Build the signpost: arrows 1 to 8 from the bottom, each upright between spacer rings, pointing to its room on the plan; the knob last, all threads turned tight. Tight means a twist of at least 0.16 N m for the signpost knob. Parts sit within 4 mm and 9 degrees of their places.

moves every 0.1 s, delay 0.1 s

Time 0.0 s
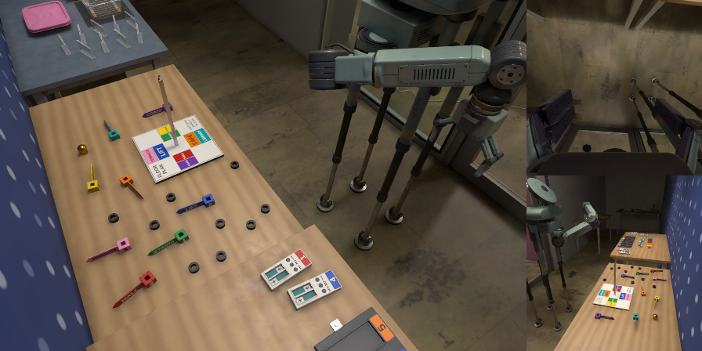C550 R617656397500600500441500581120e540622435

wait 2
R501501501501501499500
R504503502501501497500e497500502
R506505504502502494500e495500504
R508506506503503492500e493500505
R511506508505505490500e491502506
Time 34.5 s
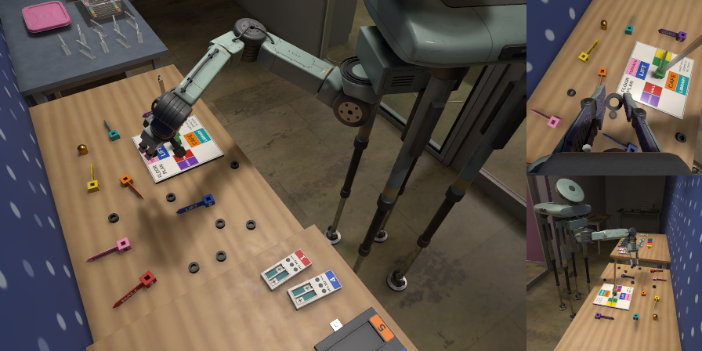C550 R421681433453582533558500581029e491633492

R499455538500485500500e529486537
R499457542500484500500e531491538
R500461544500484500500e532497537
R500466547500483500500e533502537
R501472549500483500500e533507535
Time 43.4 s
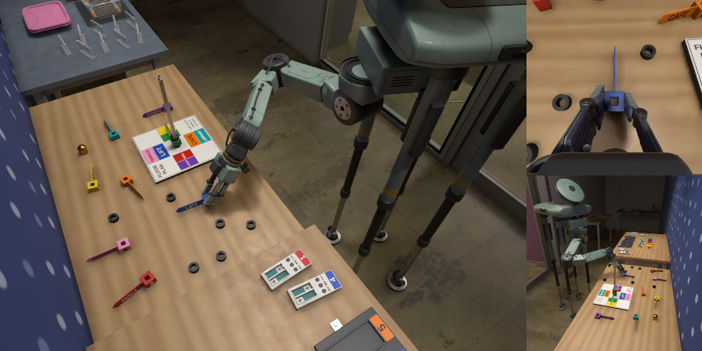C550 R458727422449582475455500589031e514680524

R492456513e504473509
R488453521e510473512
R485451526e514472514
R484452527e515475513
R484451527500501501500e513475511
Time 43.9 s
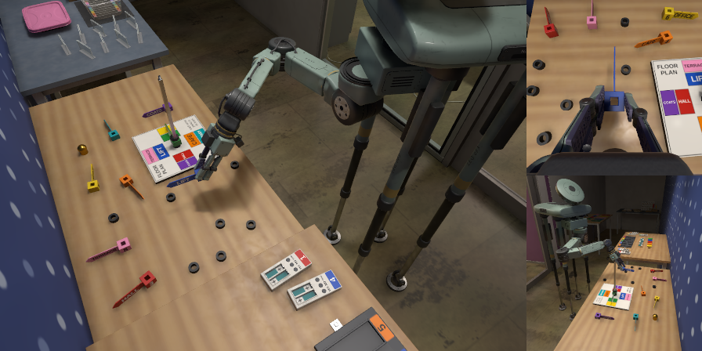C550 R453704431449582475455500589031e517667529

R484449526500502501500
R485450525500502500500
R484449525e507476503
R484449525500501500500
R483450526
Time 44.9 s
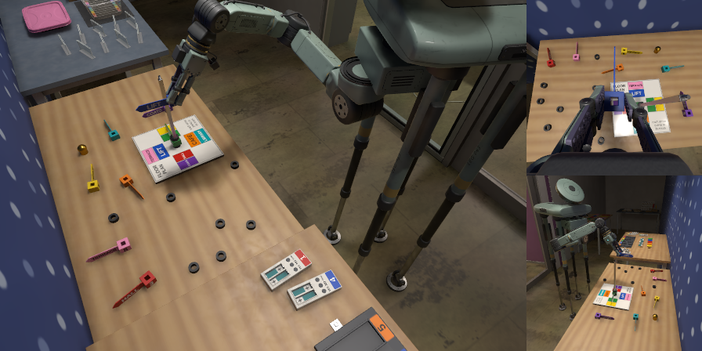C550 R436656461449582474455500589031e525647533

R474478545500496500500e498496498
R477486540501496501500e500496499
R480491535501497501500
R485497525501498501500
R489500516
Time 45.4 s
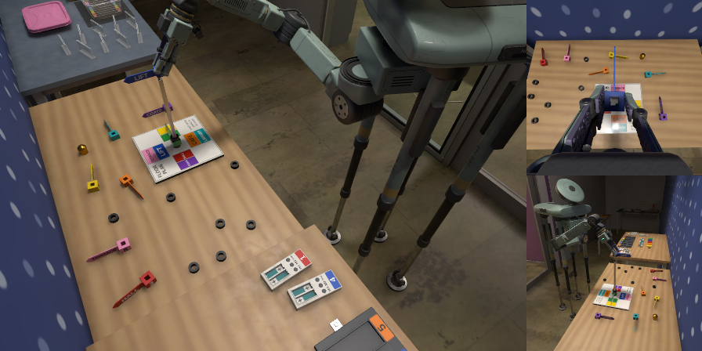C550 R425647482451582471449500586031e524645532

R494502507500499500500
R497501503
R499501501
hold
hold
R500500500
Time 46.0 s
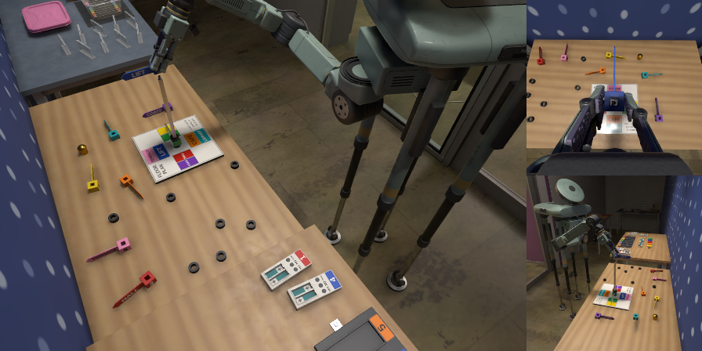C550 R422647485451582470448500586031e523646532

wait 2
R500504500
R500509500
R499512501
R499513501
R500513500
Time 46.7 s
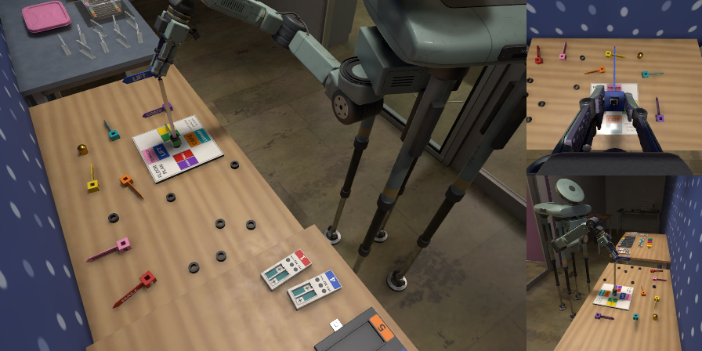C550 R422651485451582470448500586031e523648532

R501513499e505507504
R501513500e506505504
R500514501
R500521500
R499528500
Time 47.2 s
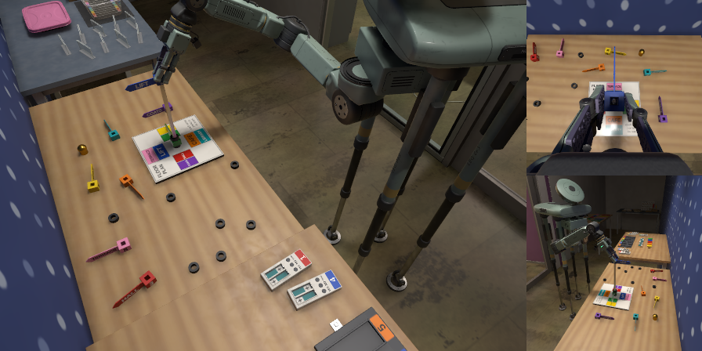C550 R422658485451582470448500586031e525652534

R500540500
R500549500
R500554500e510529505
R500556500e511528504
R500557500e510530502
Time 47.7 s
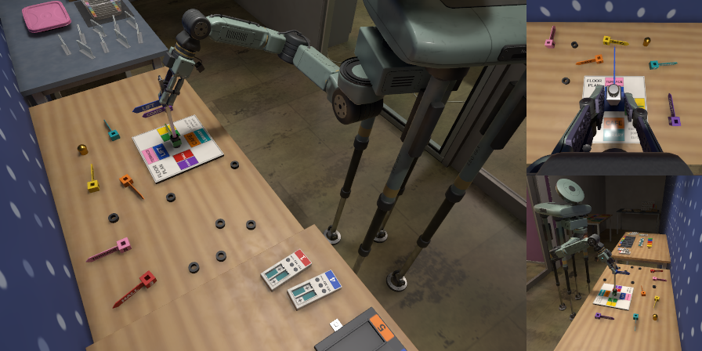C550 R422681485451582470448500586031e528665536

R500557500e509533500
R500553500e509531499
R500548500e508527498
R500538500e507521498
R500529500e505515498
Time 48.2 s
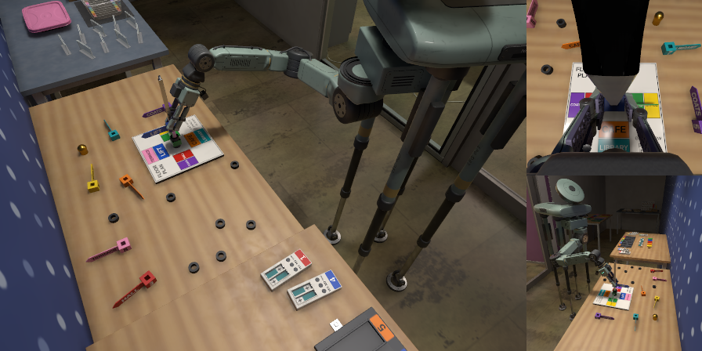C550 R422709485451582470448500586031e533683535

R500519500
R500509500500500500517
R500504500
hold
hold
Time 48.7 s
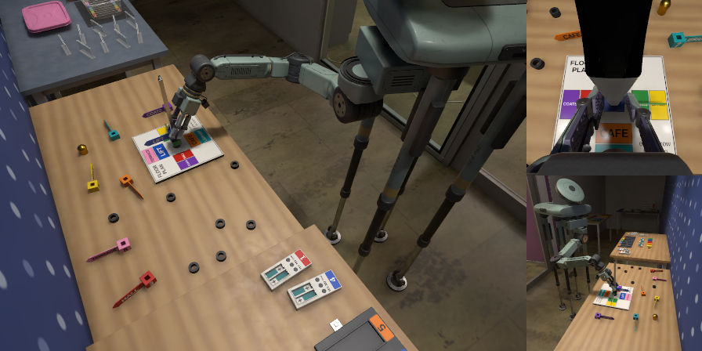C550 R422715485451582470448500585042e534685535

hold
hold
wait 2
R503498502
R508495505
R514490509
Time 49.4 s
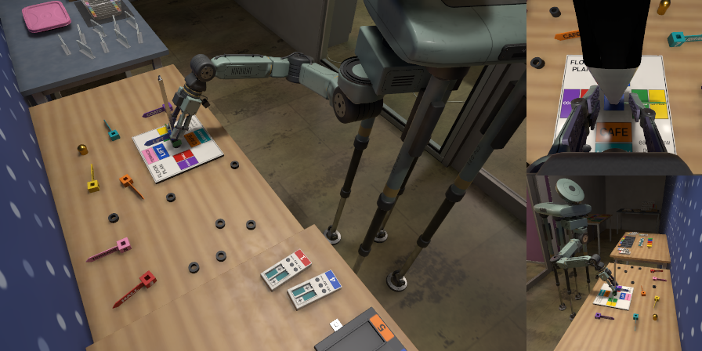C550 R423714486451582470448500586048e535685535

R519487511500500500497
R520488511
R519492507500499500500e517497507
R520497500500496500500e517499506
R525502493500493500500
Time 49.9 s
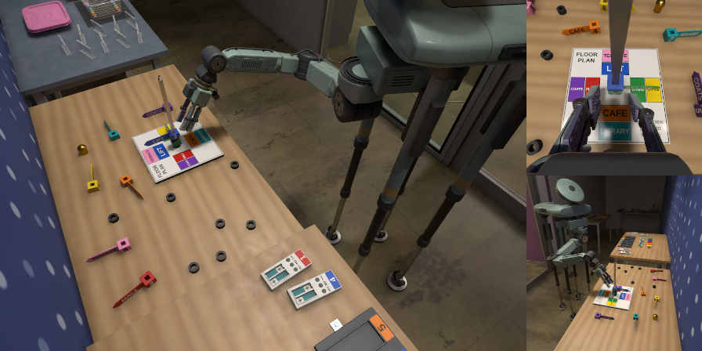C550 R432709490451582470448500585045e543685538

R531506486500491500500
R536509480500489499500
R541512476500487499500
R543514474500485500500e524513500
R544515473500485500500e525512500
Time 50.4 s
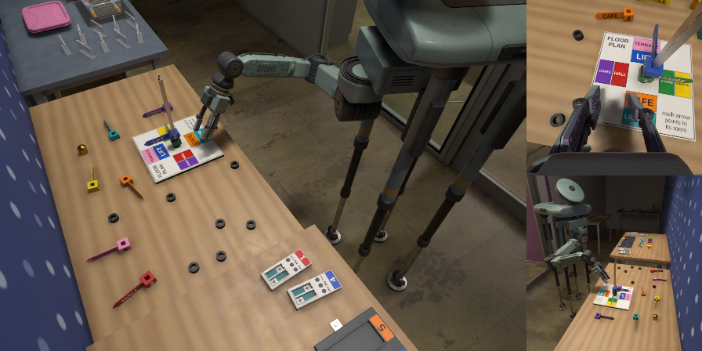C550 R450713481457582462433499574045e553690539

R544515472499485499500e522512498
R540515473499485499500e519512497
R536515476500487499500
R530514480500489499500
R523511484500491499500
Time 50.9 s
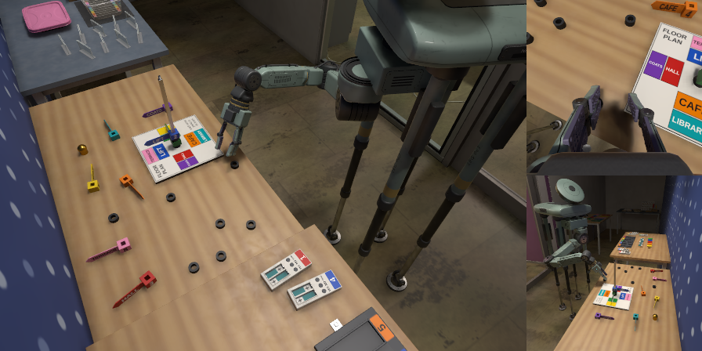C550 R471721466469582452416499554045e566697538

R515508488500494499500
R509506492500496500500
R505504496
hold
R501501500
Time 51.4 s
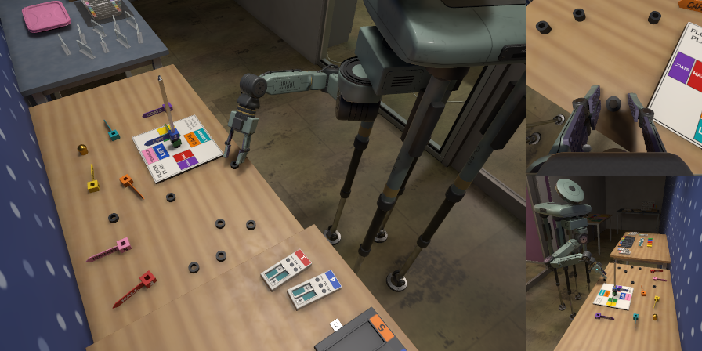C550 R476724462472582450413500549045e568699537

R500501500
hold
hold
hold
R500503500
R501508501
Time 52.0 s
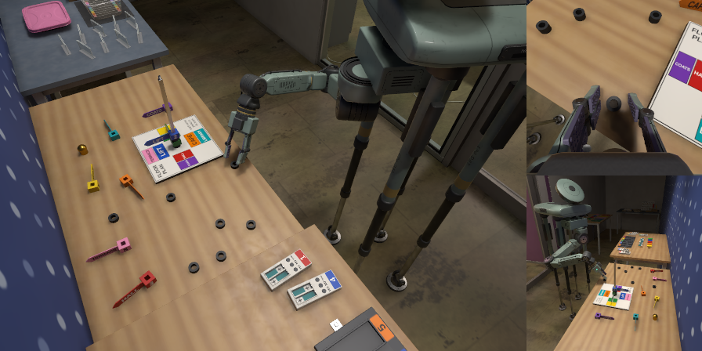C550 R476725462472582450413500549045e568699537

R501513501
R501515500500500500476
R500511500
hold
hold
